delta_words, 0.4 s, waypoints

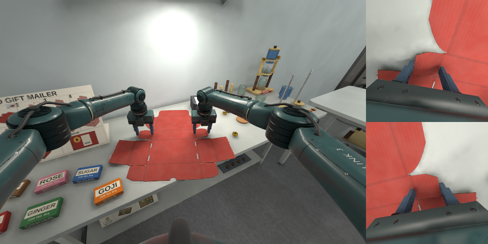R 96 447 522, 1 99 11, 100 -1 4, 61. L -193 446 509, 0 100 4, 100 0 6, 62. Base. Camera 475, 0 60 80, 100 0 0

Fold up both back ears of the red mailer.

R left 19 up 16 near 1 tipright 14 close 2 L right 19 up 15 tipnear 1 tipleft 14 close 2 B500500500
